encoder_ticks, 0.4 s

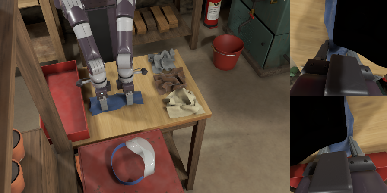R joints -12 87 7 37 0 48 -78, 593 -77 818, 1 1 -100, 100 -1 1, 63. L joints -15 100 -15 44 0 50 -75, 595 42 819, 1 0 -100, -100 1 -1, 60. Torso joints 813. Base. Camera 1557 -89 1874, -66 15 -74, 25 97 -3
1913,3041,2133,2467,2050,2591,1165,63,1873,3188,1875,2551,2047,2615,1195,60,813,0,0,2048

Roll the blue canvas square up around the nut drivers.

1913,3042,2132,2465,2051,2592,1164,62,1873,3187,1875,2552,2047,2615,1194,58,813,16,0,2048
